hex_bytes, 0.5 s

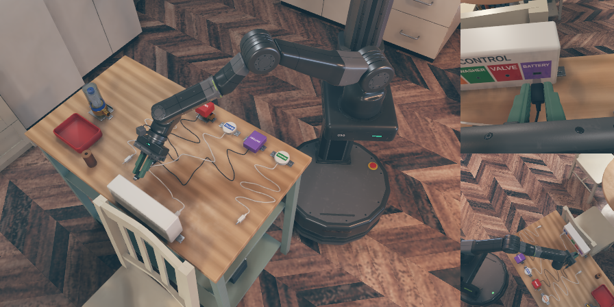R -381 1129 735, -50 57 -65, -79 -1 61, 17. Base. Camera 1202, -5 81 58, 100 6 0

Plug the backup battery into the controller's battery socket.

7A68058AE800800800FFF800800800
